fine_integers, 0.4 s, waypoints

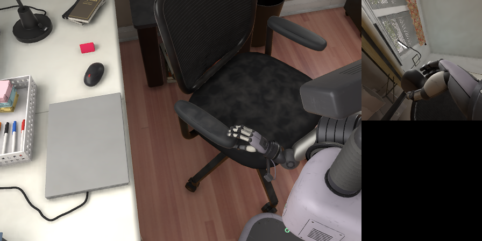R 350 -220 607, 95 14 -27, 27 4 96, 62, tips 13 3 105, 18 77 105, 3 76 106, -10 74 102. Camera 157 400 1658, 31 -48 -82, -88 -47 -5
34975,-21972,60706,13234,15294,11629,6163,1269,256,10472,1762,7733,10547,346,7624,10552,-1038,7412,10221

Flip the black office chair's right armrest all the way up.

37706,-21583,60446,13258,15311,11618,5018,1267,747,10482,1759,7056,10551,348,6835,10553,-1035,6621,10221
